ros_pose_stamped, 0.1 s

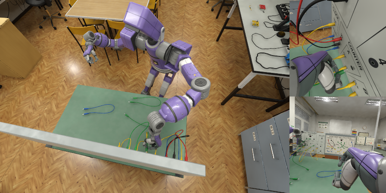R 377 -345 232, 22 62 -75, 88 20 42, 9, tips 18 30 106, 18 65 108, 6 43 74, -10 40 66. L 643 347 200, 63 -36 -68, 28 -72 64, 1, tips 18 -34 107, 19 -55 108, 7 -46 62, -11 -44 55. Base. Camera 731 442 1018, -37 -32 -87, -59 80 -4
right_pose: {position: {x: 0.3774, y: -0.3449, z: 0.2316}, orientation: {x: -0.532, y: -0.770, z: -0.340, w: 0.094}}
right_gripper: {position: 0.0092}
right_thumb: {thumb_x: 0.0176, thumb_y: 0.0297, thumb_z: 0.1062}
right_index: {index_x: 0.0177, index_y: 0.0646, index_z: 0.1076}
right_middle: {middle_x: 0.0063, middle_y: 0.0433, middle_z: 0.0738}
right_ring: {ring_x: -0.0101, ring_y: 0.0405, ring_z: 0.0657}
left_pose: {position: {x: 0.6432, y: 0.3470, z: 0.1997}, orientation: {x: 0.883, y: 0.248, z: 0.279, w: 0.285}}
left_gripper: {position: 0.0013}
left_thumb: {thumb_x: 0.0176, thumb_y: -0.0341, thumb_z: 0.1074}
left_index: {index_x: 0.0186, index_y: -0.0551, index_z: 0.1084}
left_middle: {middle_x: 0.0066, middle_y: -0.0457, middle_z: 0.0621}
left_ring: {ring_x: -0.0107, ring_y: -0.0437, ring_z: 0.0553}
base: {forward: 0.0000, left: 0.0000, turn_left: 0.000}

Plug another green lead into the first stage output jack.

right_pose: {position: {x: 0.3776, y: -0.3448, z: 0.2314}, orientation: {x: -0.532, y: -0.769, z: -0.340, w: 0.095}}
right_gripper: {position: 0.0090}
right_thumb: {thumb_x: 0.0176, thumb_y: 0.0299, thumb_z: 0.1062}
right_index: {index_x: 0.0178, index_y: 0.0647, index_z: 0.1076}
right_middle: {middle_x: 0.0063, middle_y: 0.0434, middle_z: 0.0740}
right_ring: {ring_x: -0.0102, ring_y: 0.0405, ring_z: 0.0658}
left_pose: {position: {x: 0.6452, y: 0.3470, z: 0.1997}, orientation: {x: 0.883, y: 0.246, z: 0.279, w: 0.285}}
left_gripper: {position: 0.0000}
left_thumb: {thumb_x: 0.0176, thumb_y: -0.0451, thumb_z: 0.1014}
left_index: {index_x: 0.0216, index_y: -0.0421, index_z: 0.0994}
left_middle: {middle_x: 0.0066, middle_y: -0.0457, middle_z: 0.0612}
left_ring: {ring_x: -0.0107, ring_y: -0.0437, ring_z: 0.0544}
